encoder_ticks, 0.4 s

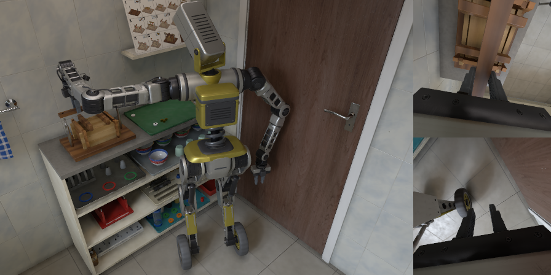R joints 16 45 -112 70 0 -23 106, 81 -330 466, 0 0 -100, 0 -100 0, 30. L joints 80 112 -69 92 94 -101 -84, 221 616 1038, 0 0 -100, -91 -42 0, 27. Torso joints 412. Base. Camera -1228 371 1743, 81 -23 -55, -27 -96 0
2231,2558,772,2840,2047,1790,3249,30,2954,3317,1264,3091,3118,895,1093,27,412,0,0,2048

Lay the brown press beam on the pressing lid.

2231,2558,772,2840,2047,1790,3250,30,2951,3323,1240,3094,3120,922,1089,0,412,0,0,2048
